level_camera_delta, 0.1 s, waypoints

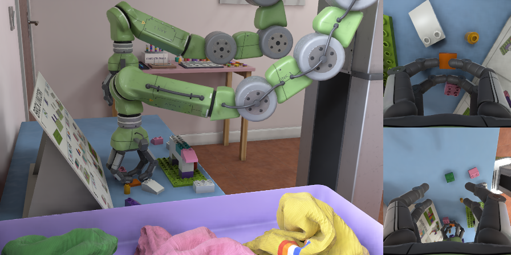R -203 310 1305, 1 100 0, 99 0 13, 69, tips 19 -43 147, 18 43 146, -18 43 146, -18 -42 146. L -147 457 1020, 0 100 0, -86 0 -51, 14, tips 18 9 130, 18 -21 130, -18 -7 132, -18 6 132. Base. Camera 460, 1 29 96, 100 -3 0

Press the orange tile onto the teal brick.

R500500500499500500501t500500500i500500500m500499500r500500500 L507459504500501500495t500496500i500500501m500502499r500498499 B500500500
